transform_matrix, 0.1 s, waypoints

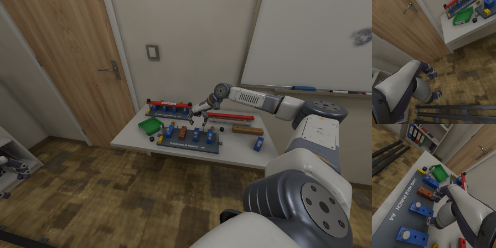R 497 -475 101, 1 1 -100, 85 53 1, 48, tips 15 16 124, 24 78 125, 6 78 125, -10 40 66, -22 39 60. L 591 202 157, 0 0 -100, -84 54 0, 41, tips 15 -19 124, 24 -75 125, 7 -75 126, -10 -40 66, -21 -39 60. Base. Head -41 37. Camera 115 -57 528, 60 -52 -61, -66 -75 0
right matrix: -0.529 0.849 0.008 0.497 0.849 0.529 0.005 -0.475 0.000 0.009 -1.000 0.101; gripper: 0.048; thumb: 0.015 0.016 0.124; index: 0.024 0.078 0.125; middle: 0.006 0.078 0.125; ring: -0.010 0.040 0.066; little: -0.022 0.039 0.060
left matrix: -0.541 -0.841 0.004 0.591 -0.841 0.541 0.001 0.202 -0.003 -0.003 -1.000 0.157; gripper: 0.041; thumb: 0.015 -0.019 0.124; index: 0.024 -0.075 0.125; middle: 0.007 -0.075 0.126; ring: -0.010 -0.040 0.066; little: -0.021 -0.039 0.060
base: 0.000 0.000 0.000
head: -0.715 0.654

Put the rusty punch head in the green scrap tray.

right matrix: -0.589 0.808 0.011 0.558 0.808 0.589 0.000 -0.436 -0.007 0.009 -1.000 0.081; gripper: 0.047; little: -0.021 0.039 0.060
left matrix: -0.535 -0.845 -0.001 0.591 -0.845 0.535 0.003 0.202 -0.002 0.003 -1.000 0.156; index: 0.024 -0.074 0.125
head: -0.713 0.655
